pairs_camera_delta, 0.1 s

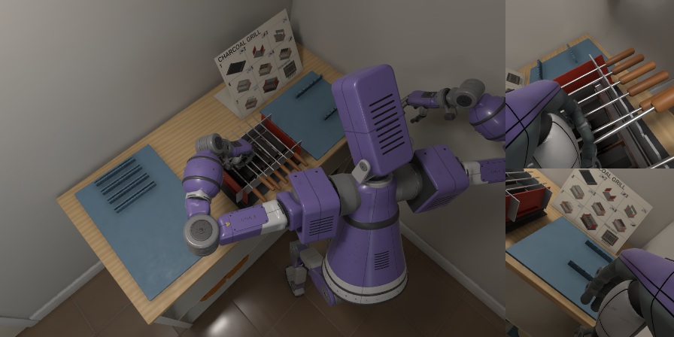R 562 -187 1196, -1 46 89, -75 -59 30, 28, tips 15 25 124, 23 69 125, 6 68 125, -10 40 66. L -28 -16 1216, 10 56 82, -73 60 -32, 0, tips 18 -38 106, 20 -51 108, 7 -45 62, -10 -43 56. Base. Camera 1222, 1 -46 -89

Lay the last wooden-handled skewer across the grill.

R: grip=+1 thumb thumb_x=+0 thumb_y=+0 thumb_z=+0 index index_x=+0 index_y=+0 index_z=+0 middle middle_x=+0 middle_y=+0 middle_z=+0 ring ring_x=+0 ring_y=+0 ring_z=+0 | L: position x=+0 y=+0 z=+1 rotation rx=+0.2 ry=-0.5 rz=+0.3 grip=+1 thumb thumb_x=+2 thumb_y=-10 thumb_z=-6 index index_x=+1 index_y=+11 index_z=-7 middle middle_x=+0 middle_y=+0 middle_z=+0 ring ring_x=+0 ring_y=+0 ring_z=+0
